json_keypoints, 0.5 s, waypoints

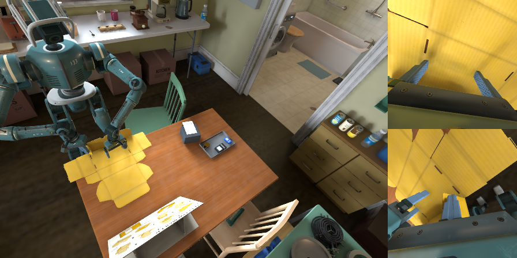R 430 -52 63, 22 26 -94, -45 -83 -34, 0. L 482 106 22, 0 0 -100, 18 -98 0, 110. Base. Camera 1241 -14 1147, -47 45 -76, 55 82 16
{"right": {"points": [402.9, -83.7, 175.7, 434.4, -43.9, 66.5, 425.4, -60.4, 59.7]}, "left": {"points": [482.0, 105.7, 142.2, 493.0, 41.5, 22.3, 470.0, 169.5, 22.2]}, "base": [0.0, 0.0, 0.000]}

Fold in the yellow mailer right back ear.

{"right": {"points": [396.5, -136.7, 193.0, 439.3, -88.6, 91.2, 431.0, -104.4, 82.2]}, "left": {"points": [475.3, 104.4, 144.8, 531.7, 73.9, 24.3, 417.0, 135.1, 25.3]}, "base": [0.0, 0.1, 0.000]}
